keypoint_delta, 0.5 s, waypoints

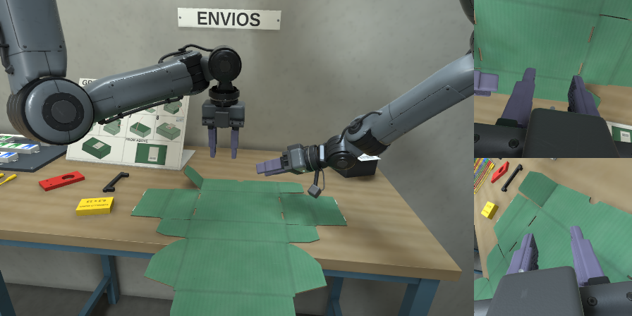R 88 347 759, -85 40 34, 51 47 72, 40. L -24 269 686, 0 100 6, -100 0 7, 40. Base. Camera 435, 1 38 92, 100 -3 0

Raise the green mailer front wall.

R500500501500500500500500500 L500500501500500499500499499 B476501403
